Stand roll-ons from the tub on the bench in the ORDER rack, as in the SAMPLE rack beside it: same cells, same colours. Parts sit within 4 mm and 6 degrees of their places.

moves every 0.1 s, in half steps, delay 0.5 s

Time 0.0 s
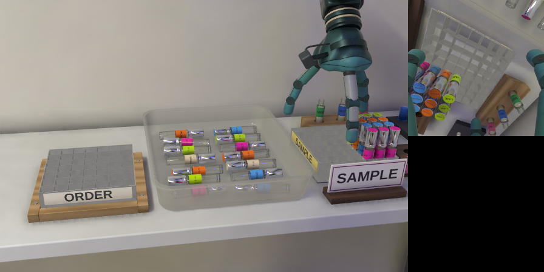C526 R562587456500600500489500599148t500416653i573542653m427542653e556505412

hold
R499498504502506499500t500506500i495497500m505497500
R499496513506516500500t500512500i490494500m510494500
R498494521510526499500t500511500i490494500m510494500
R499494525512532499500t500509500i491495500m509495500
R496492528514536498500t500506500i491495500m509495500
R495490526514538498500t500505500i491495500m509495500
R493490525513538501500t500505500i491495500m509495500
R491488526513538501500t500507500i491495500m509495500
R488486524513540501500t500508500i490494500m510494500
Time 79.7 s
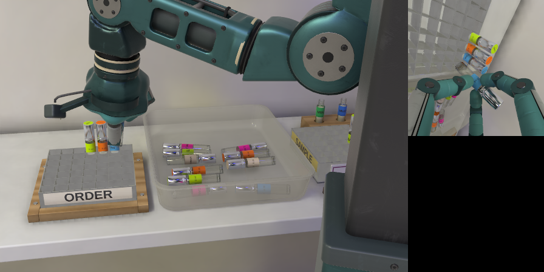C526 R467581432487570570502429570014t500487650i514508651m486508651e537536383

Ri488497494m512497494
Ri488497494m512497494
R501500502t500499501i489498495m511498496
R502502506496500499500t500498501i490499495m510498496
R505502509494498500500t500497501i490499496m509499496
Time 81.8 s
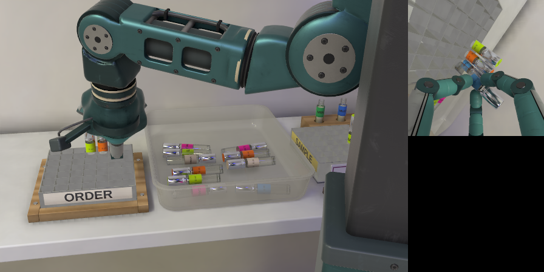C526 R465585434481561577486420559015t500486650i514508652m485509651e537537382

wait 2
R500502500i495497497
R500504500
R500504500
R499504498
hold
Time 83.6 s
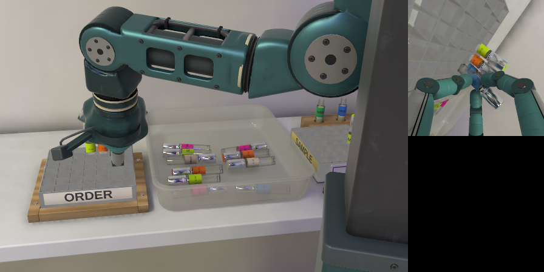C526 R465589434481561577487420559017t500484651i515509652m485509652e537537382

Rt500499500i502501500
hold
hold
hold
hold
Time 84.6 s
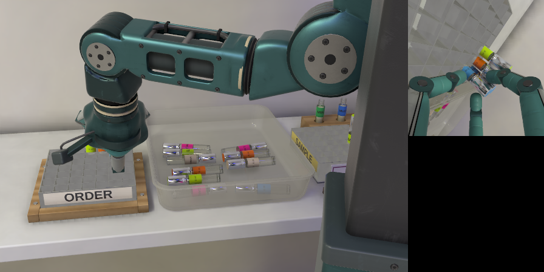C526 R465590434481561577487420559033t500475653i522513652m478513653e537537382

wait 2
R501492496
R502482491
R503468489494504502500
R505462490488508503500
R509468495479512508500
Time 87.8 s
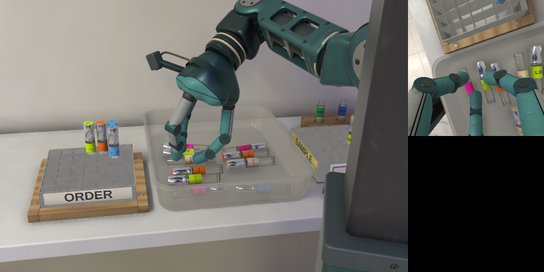C526 R497591423467593483561535571025t500480653i518510652m482510652e559541388

R502506499488508503500
R502504499
hold
hold
R505510488
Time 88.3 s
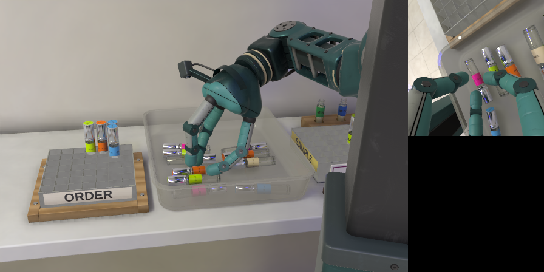C526 R502594421456584467566555551025t500480653i518510652m482510652e561541389

R512520478
R519528480500498500500
R520530490
R518528499500502500500
R514522504500506500500
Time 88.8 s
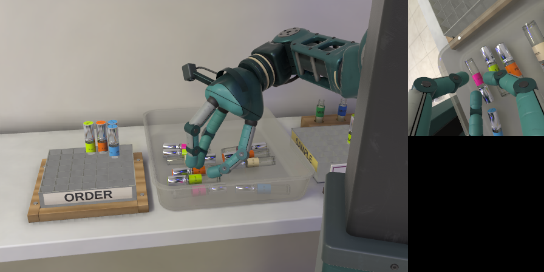C526 R502595421455583467567556549025t500480653i518510652m482510652e562541388

R509514510499518498500
R505512511499528498500i506503503
R500514508498526499500i509505504
R500516506498520499500t500503500i508505504
Rt500505500i507504504
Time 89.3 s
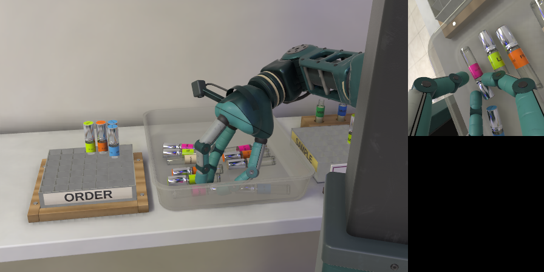C526 R506601419454583467567556549021t500480653i513508650m482510652e563541386

Rt500505500
Rt500505500i508505504
Rt500505500
Rt500505500m501500500
Rt500505500
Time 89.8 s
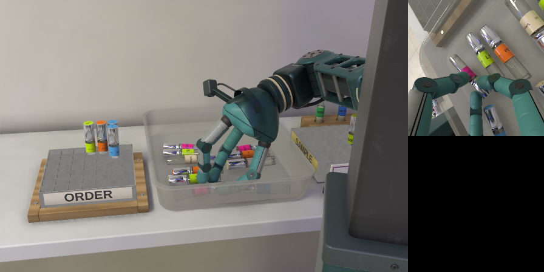C526 R507601421449583477574556537017t500482653i509505649m481511653e565542381

Rt500505500
Rt500502499i505503503m503498499
Rt500506496i500500501m508495496
hold
R499502498
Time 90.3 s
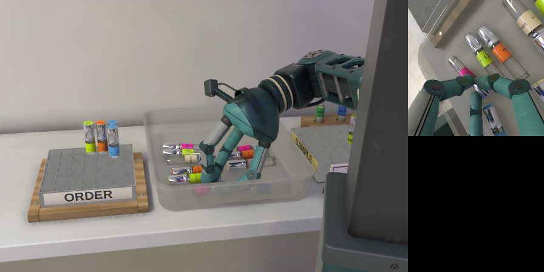C526 R507601421449583477574556537012t500489653i509505649m480511653e565542380

R499490498m507496497
R498474499i499499499m507496497
R498460501t500503499i496498498m506497498
R499458498t500503499i494497497m507496498
R499464498t500504498i493496496m508496496
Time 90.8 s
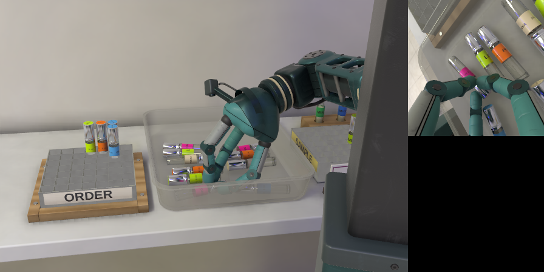C526 R507601421449583477574556537009t500492651i508505649m482511652e565542381

R500478500t500504498i492495495m508495495
Rm509495495
hold
Rt500497501i499499499m501499499
Rt500496502i500500499m501500500
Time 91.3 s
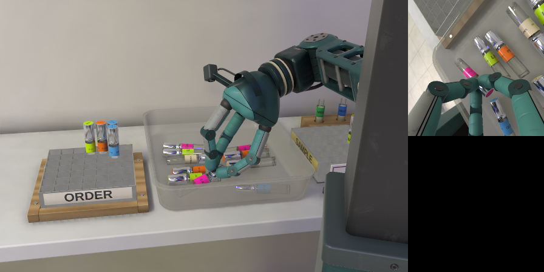C526 R507593421450583476575556536005t500496649i511506651m486508651e566542378

hold
Rt500502499i495497498m505497498
Rt500506497i491495496m508495496
Rt500498502i503502503m498501502
Rt500500502i501500503m499501503
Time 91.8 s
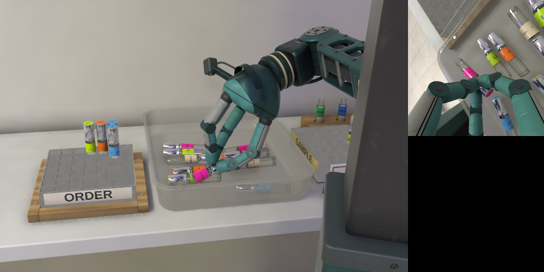C526 R507592421450583476575556536006t500495650i511506650m486508651e566542378

Rt500501502i500500502
Ri497498500m502499501
Ri496497500m504498500
Ri495497500m504498500
Ri495497499m504498500
Ri495497499m505497500
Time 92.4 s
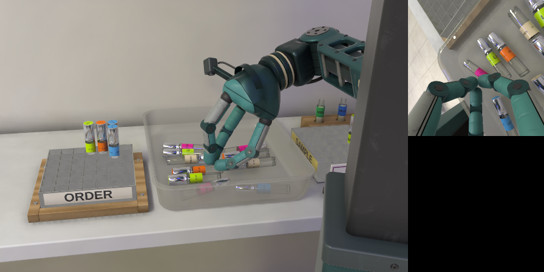C526 R507592421450583476575556536005t500494652i511506652m488507652e566542378

Rm505497500
Rt500504498i494497497m504498498
Ri493496496m505497496
Rm504498497
Rt500505497i493496496m505497497
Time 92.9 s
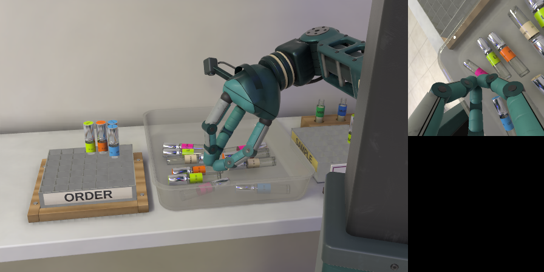C526 R507592421450583476575556536001t500494653i508505654m491505653e566542378

hold
R498502499
R490512495500498500500t500500498i498499497m502499498
R481524491500494500500t500491499i506503498m495503499
R483534492500490500500t500486500i511506500m490506500
R491538496500488500500t500487500i510506500
R503534503t500493500
R510526507t500498500
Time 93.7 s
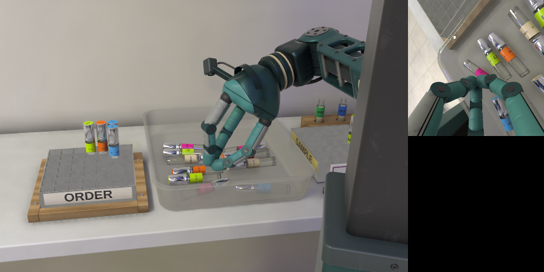C526 R506593420450583475574556536000t500493653i507504653m492505653e566542378

R512520505
R509520504i505503502
Rt500505500i501501503m505497500
hold
R501516496t500505500i507504503m501500499
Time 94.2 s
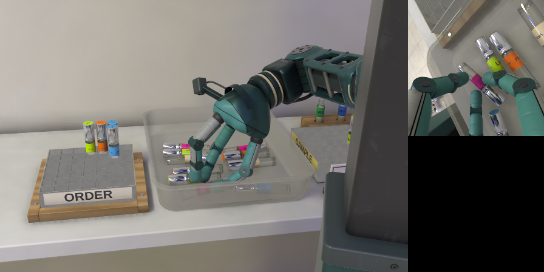C526 R504600420451583472572556541022t500479652i515509651m483510653e564542383

Rt500505500
Rt500505500m500500499
Rt500505500
Rt500505500
Rt500505500
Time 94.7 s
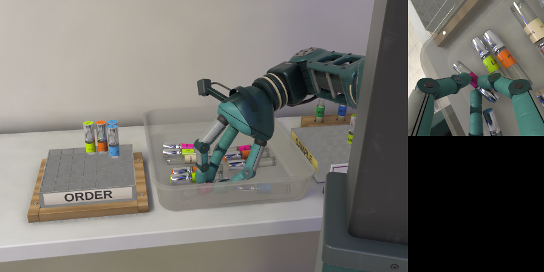C526 R505601421450583474571556543015t500484652i510506650m483510654e564542384

Rt500501499i506503503m502499499
Rt500504497i501501501m507496497
Rt500505496i499500500m508495496
Rm508495496
R503508495t500504498i499499500m509495496
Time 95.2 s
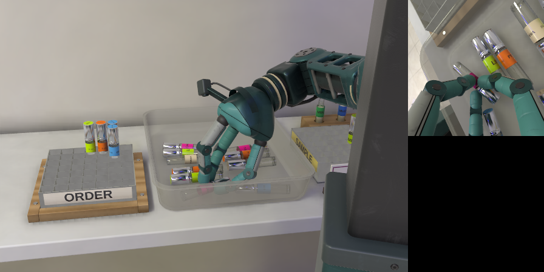C526 R505601421450583474571556543012t500491653i510506649m482510653e564542384

R503498495t500504498i497499499m510494495
R501482496t500504498i496498498m510494495
R499468498t500504498i494496496m510494495
R500458500i492496496
R501460498
R499470498
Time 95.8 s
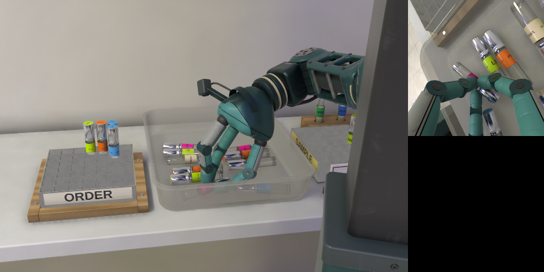C526 R506601421451583474571556543007t500495650i511506650m485509651e564542383

R500486500
hold
R501500502
hold
R500508500
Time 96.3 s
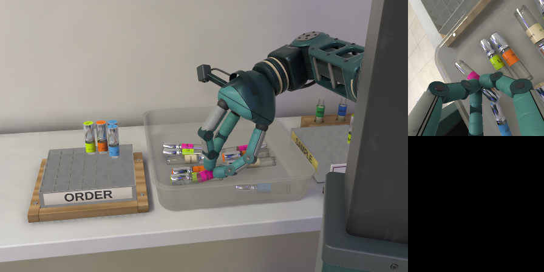C526 R506593420451583472572556541004t500499648i512507651m487508651e565542381

R500522500
R500534500
R500538500
R500536500
R500528500
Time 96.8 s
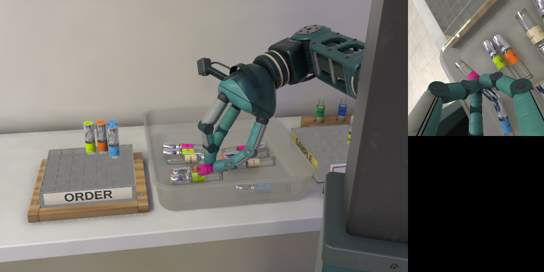C526 R506592420451583472572556541004t500499648i513507651m487508651e565542381

R500520500
R500514500
R501516498t500499500i494497496m508495495
Rt500491503i500500499m503498498
Rt500482504i507504501m496502500
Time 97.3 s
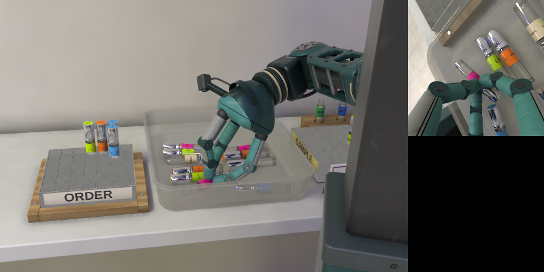C526 R506600420451583472572556541004t500499648i513507651m487508651e564542383

Rt500481504i509505503m494503501
Ri511506504m494503502
Ri513508505m495503502
Rt500498500i515509506m498501501
Ri517510506
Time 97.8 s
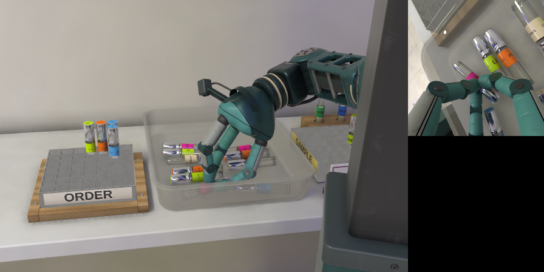C526 R506601421450583474571556542008t500493650i511506649m485509651e564542384

R502506499i518510506m501500499
R500496500i519511506
R500484500i518510505
R500476500i514508503
R500470500i502501500
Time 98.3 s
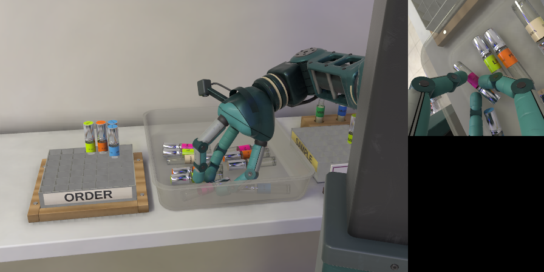C526 R506601420451583474571556543024t500477653i512507649m479512653e564542383

R499472498i492495498
R499480498i489494497
hold
hold
Ri498499500
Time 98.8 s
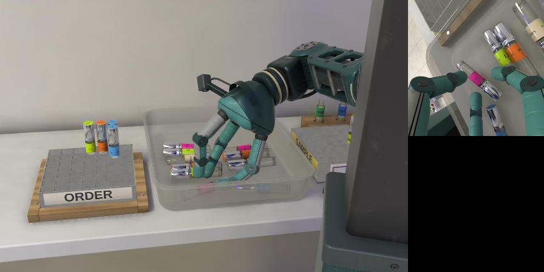C526 R506598420451583473572556542038t500477652i531518655m480512652e564542382

hold
R507504502500504500500t500501500
R515512508500508500500t500504499i495497498m505497499
R517522510500514500500t500502500i498499500m501499500
R510528505500516500500t500502499i497498499m502499499
